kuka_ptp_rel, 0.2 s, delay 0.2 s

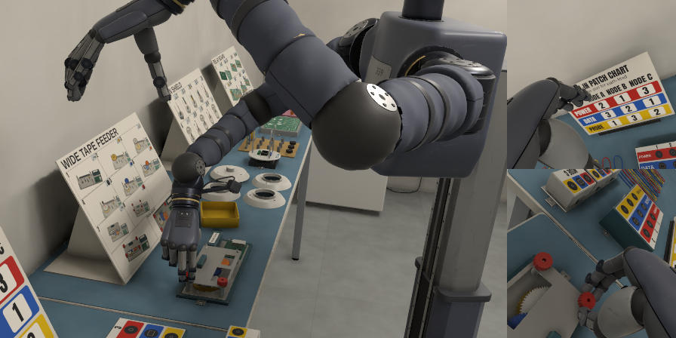R joints 49 32 -80 90 76 -46 -36, 454 -30 49, 0 -1 -100, 10 100 -1, 13, tips 15 33 123, 23 62 125, 6 60 124, -10 40 59, -21 40 54. L joints 92 51 -58 103 70 -98 44, 560 254 502, 0 0 -100, -100 0 0, 96, tips 15 12 123, 21 -106 124, 4 -106 125, -13 -107 122, -28 -104 102. Torso joints 862. Base. Camera 475 1068 699, -12 -93 -35, -99 10 7

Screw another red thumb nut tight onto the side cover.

R: PTP_REL {A1 -7.42, A2 -1.46, A3 5.78, A4 4.81, A5 -21.52, A6 -6.96, A7 25.65}
R: GRIP(0.3)
R: SET_ring({ring_x 0.1, ring_y 0.7, ring_z -1.3})
R: SET_little({little_x -0.4, little_y 0.8, little_z -1.8})
L: PTP_REL {A1 -0.03, A2 0.06, A3 0.02, A4 -0.02, A5 0.02, A6 0.04, A7 -0.05}
